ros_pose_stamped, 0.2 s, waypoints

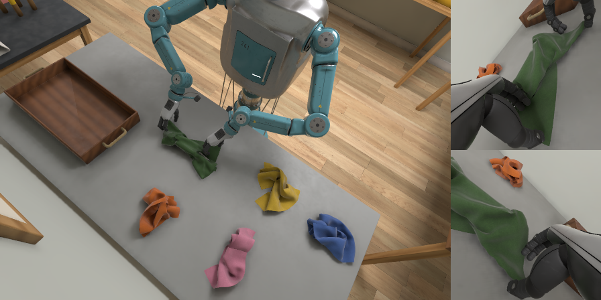R 518 -143 825, 1 0 -100, 100 0 1, 50, tips 15 14 124, 21 79 125, 4 79 126. L 486 87 824, 2 0 -100, -93 36 -2, 49, tips 15 -15 125, 21 -79 125, 4 -79 125. Base. Camera 949 357 1792, -44 -20 -87, -60 79 12
right_pose: {position: {x: 0.5176, y: -0.1433, z: 0.8254}, orientation: {x: 0.705, y: 0.709, z: 0.003, w: 0.003}}
right_gripper: {position: 0.0501}
right_thumb: {thumb_x: 0.0152, thumb_y: 0.0142, thumb_z: 0.1245}
right_index: {index_x: 0.0208, index_y: 0.0793, index_z: 0.1253}
right_middle: {middle_x: 0.0044, middle_y: 0.0792, middle_z: 0.1256}
left_pose: {position: {x: 0.4862, y: 0.0865, z: 0.8241}, orientation: {x: -0.568, y: 0.823, z: -0.005, w: 0.007}}
left_gripper: {position: 0.0495}
left_thumb: {thumb_x: 0.0153, thumb_y: -0.0145, thumb_z: 0.1245}
left_index: {index_x: 0.0213, index_y: -0.0789, index_z: 0.1253}
left_middle: {middle_x: 0.0042, middle_y: -0.0791, middle_z: 0.1253}
base: {forward: 0.0000, left: 0.0000, turn_left: 0.000}

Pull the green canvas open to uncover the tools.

right_pose: {position: {x: 0.5176, y: -0.1422, z: 0.8218}, orientation: {x: 0.705, y: 0.709, z: 0.004, w: 0.003}}
right_gripper: {position: 0.0502}
right_thumb: {thumb_x: 0.0153, thumb_y: 0.0139, thumb_z: 0.1245}
right_index: {index_x: 0.0208, index_y: 0.0799, index_z: 0.1253}
right_middle: {middle_x: 0.0044, middle_y: 0.0793, middle_z: 0.1256}
left_pose: {position: {x: 0.4862, y: 0.0866, z: 0.8243}, orientation: {x: -0.568, y: 0.823, z: -0.005, w: 0.007}}
left_gripper: {position: 0.0494}
left_thumb: {thumb_x: 0.0154, thumb_y: -0.0143, thumb_z: 0.1245}
left_index: {index_x: 0.0213, index_y: -0.0784, index_z: 0.1253}
left_middle: {middle_x: 0.0042, middle_y: -0.0783, middle_z: 0.1253}
base: {forward: 0.0000, left: -0.0001, turn_left: 0.000}
